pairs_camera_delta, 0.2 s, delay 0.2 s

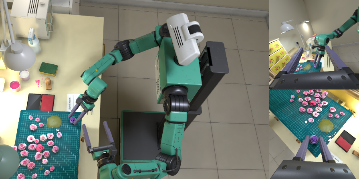R -300 144 1492, -58 69 42, -64 -71 28, 35. L -162 149 1246, -33 -82 47, 88 -9 46, 80. Camera 1589, 14 -47 -87

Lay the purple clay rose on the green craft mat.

R: position x=-2 y=+6 z=+10 rotation rx=-0.2 ry=-0.2 rz=-0.1 grip=-3 | L: position x=+0 y=+0 z=+0 rotation rx=+0.0 ry=-0.1 rz=+0.0
